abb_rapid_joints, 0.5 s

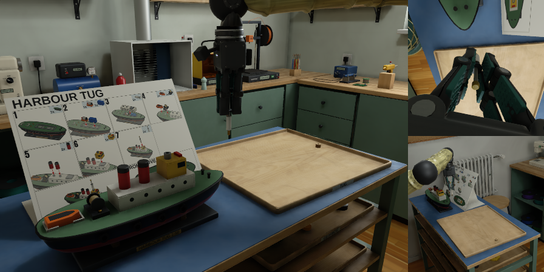R joints 140 50 47 100 -61 -85 -8, 721 -350 227, -1 -1 -100, 70 -71 0, 13. Torso joints 546. Camera 363 333 407, 50 -80 -31, -85 -53 -1
MoveAbsJ [139.6,50.3,47.0,99.7,-61.5,-85.2,-8.3], vmax, fine, tool0;
g_MoveTo 12.9;
Set_torso [546.4];

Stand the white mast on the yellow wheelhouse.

MoveAbsJ [135.1,39.9,53.7,95.4,-57.3,-84.8,-17.4], vmax, fine, tool0;
g_MoveTo 0.0;
